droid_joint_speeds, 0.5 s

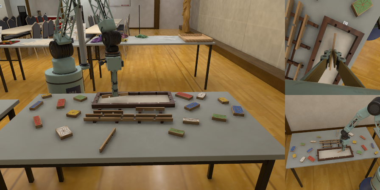R joints -3 30 123 0 27 123, 647 30 64, 0 0 -100, -87 49 0, 7. Torso joints 12. Base. Camera 1622 -699 585, -65 65 -41, 71 71 0

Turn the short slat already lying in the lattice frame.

[-0.01, 0.03, 0.01, 0.00, -0.03, 0.45, 1.00, 0.000, 0.000, 0.000, 0.000]
